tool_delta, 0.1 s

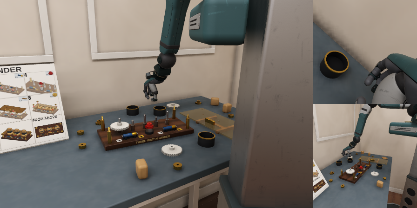R -26 317 1038, 0 100 -1, -50 0 87, 14, tips 17 26 107, 17 68 108, 6 43 75. Base. Camera 385, 0 31 95, 100 -1 0

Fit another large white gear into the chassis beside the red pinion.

R447517502499499509499t500500499i500500500m500500500 B500500500
